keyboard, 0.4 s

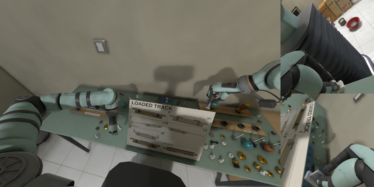R 307 327 267, 0 100 0, -75 0 66, 0, tips 13 32 104, 15 44 106, 5 38 53. L -145 512 208, 0 100 0, -20 0 98, 0, tips 13 -33 104, 14 -44 105, 6 -37 53. Base. Head 11 41. Camera 645, -1 71 70, 100 2 0

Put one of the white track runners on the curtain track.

R> d2 s1 L> d1 B 0 10 0.0
